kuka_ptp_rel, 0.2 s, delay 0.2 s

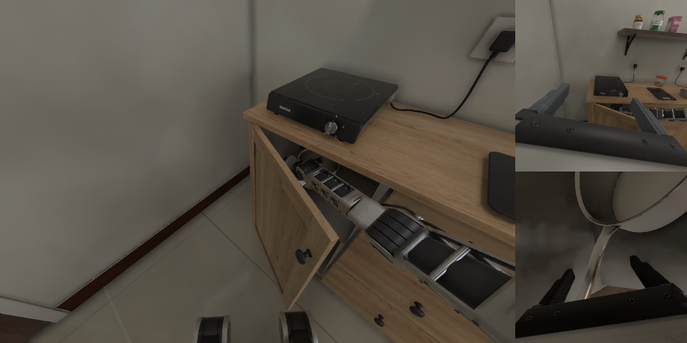R joints 44 12 -45 45 24 -32 -101, 672 -160 102, 70 12 -70, -52 -59 -62, 101. L joints 43 51 33 129 -75 85 0, 332 262 687, 68 -73 -7, -73 -66 -16, 110. Torso joints 217. Camera 121 -4 658, 71 -4 -71, -5 -100 0

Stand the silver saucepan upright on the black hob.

R: PTP_REL {A1 2.64, A2 -2.84, A3 -0.99, A4 -6.78, A5 -3.19, A6 -0.55, A7 1.77}
